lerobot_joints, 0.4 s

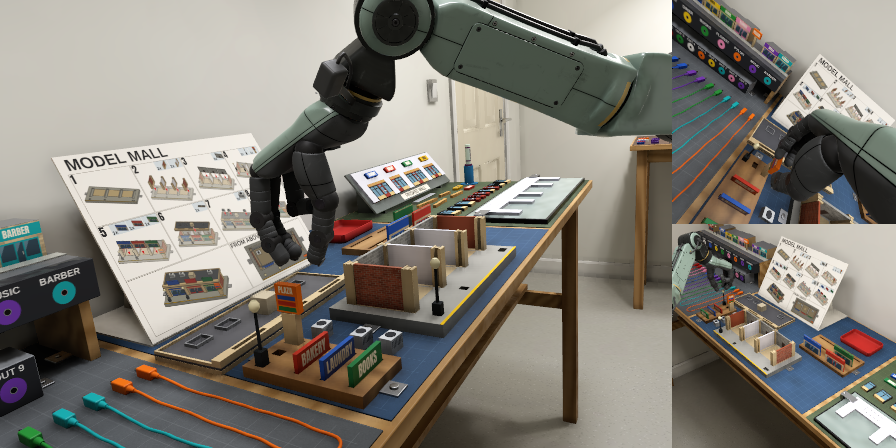R joints -20 24 90 -23 -84 36, 700 153 140, 1 -1 -100, 94 -34 1, 20, tips 20 37 148, 31 76 150, 8 76 150, -13 48 80. Torso joints 756. Base. Camera 523 670 281, 24 -95 -21, -97 -23 -10
{"j1.pos": -19.8, "j2.pos": 24.0, "j3.pos": 90.2, "j4.pos": -23.3, "j5.pos": -84.2, "j6.pos": 35.7, "grip.pos": 17, "thumb_x.pos": 19.5, "thumb_y.pos": 36.6, "thumb_z.pos": 148.5, "index_x.pos": 31.1, "index_y.pos": 75.8, "index_z.pos": 149.8, "middle_x.pos": 7.8, "middle_y.pos": 75.9, "middle_z.pos": 150.0, "ring_x.pos": -13.3, "ring_y.pos": 48.2, "ring_z.pos": 79.6, "t1.pos": 756.0, "forward.pos": 0.0, "left.pos": 0.0, "turn_left.pos": 0.0}

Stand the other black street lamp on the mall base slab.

{"j1.pos": -21.1, "j2.pos": 30.8, "j3.pos": 76.3, "j4.pos": -24.1, "j5.pos": -77.3, "j6.pos": 39.6, "grip.pos": 18, "thumb_x.pos": 19.6, "thumb_y.pos": 36.5, "thumb_z.pos": 148.5, "index_x.pos": 31.1, "index_y.pos": 76.4, "index_z.pos": 149.8, "middle_x.pos": 8.2, "middle_y.pos": 76.6, "middle_z.pos": 150.1, "ring_x.pos": -13.3, "ring_y.pos": 48.2, "ring_z.pos": 79.8, "t1.pos": 756.0, "forward.pos": 0.0, "left.pos": 0.0, "turn_left.pos": 0.0}
